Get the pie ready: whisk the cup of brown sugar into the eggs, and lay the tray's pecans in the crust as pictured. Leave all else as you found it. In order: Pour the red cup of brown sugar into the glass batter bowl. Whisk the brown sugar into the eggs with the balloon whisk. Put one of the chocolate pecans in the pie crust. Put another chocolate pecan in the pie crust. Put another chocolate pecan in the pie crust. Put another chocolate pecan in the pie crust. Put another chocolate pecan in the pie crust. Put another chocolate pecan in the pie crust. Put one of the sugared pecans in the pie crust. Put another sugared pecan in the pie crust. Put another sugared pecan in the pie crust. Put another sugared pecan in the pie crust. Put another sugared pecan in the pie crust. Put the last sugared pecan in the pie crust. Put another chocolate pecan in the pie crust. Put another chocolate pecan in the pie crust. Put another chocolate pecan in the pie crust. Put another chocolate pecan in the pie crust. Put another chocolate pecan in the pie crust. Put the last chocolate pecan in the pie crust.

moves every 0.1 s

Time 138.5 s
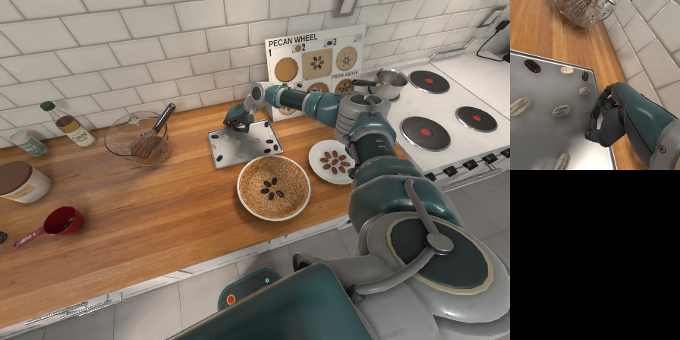C558 R479648386500600500404500529013t517527606i517567607m506544566r490541558l478540553e556575324 E476558

R507464485500497500500t500501500i500498500m500501500r500502500l500501500e522479499
R517469470500493500500m500500501r500501501e534483492
R527481454500488500500m500500502r500500502l500500502e544489484
R534492444500485500500i501497499e548492478
R536497441499484500500e546494475
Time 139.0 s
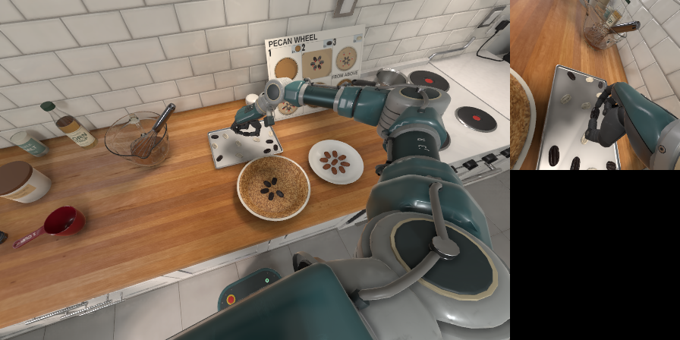C558 R489638370500600501401500515013t517527607i517566608m506544567r490541560l478541554e576567319 E476558

R535500440499484499500t500502499r500500499l501500499e543492473
R535501440499484499500i500496498m500500499
R535500440499483500500m500500498r500501498
R536501440499483500500l500500499
R535503441499484500500
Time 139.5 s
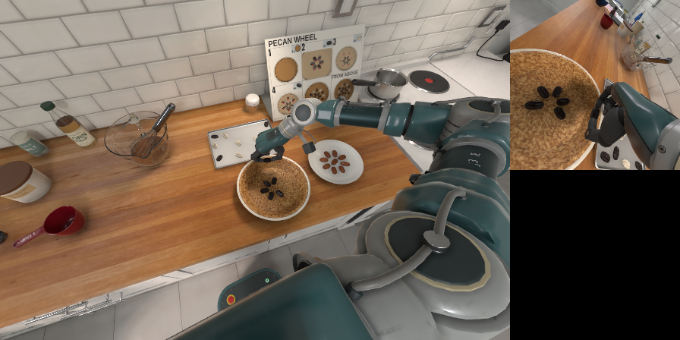C558 R510638337500600501401501483013t518527607i517566608m506544565r490542558l479541553e596562304 E476558

R532507445499485500500
R524518459499489500500
R515529474499493500500
R507529488i500497499
R502522495t499501499i500498499m500500501r500500501
